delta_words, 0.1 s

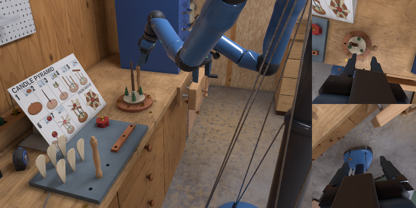R 211 561 1289, 0 100 0, 68 0 74, 94. L -80 476 1290, -33 94 11, 31 0 95, 45. Base. Camera 692, -1 48 88, 100 3 0

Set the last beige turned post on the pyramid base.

R right 0 tipaway 0 L right 14 up 5 near 52 tipnear 1 ccw 1 B500500500
